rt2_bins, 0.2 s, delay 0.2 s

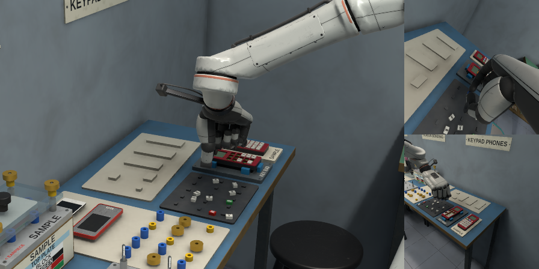R 622 30 58, 5 0 -100, 21 -98 1, 0, tips 25 53 154, 27 79 157, 9 63 92, -15 59 82, -31 59 74. Base. Camera 41 1292 705, 40 -83 -38, -89 -45 5

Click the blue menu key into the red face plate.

0 128 112 127 129 126 172 255 128 128 128 128 128 128 128 128 128 128 128 128 128 128 128 128 128 128
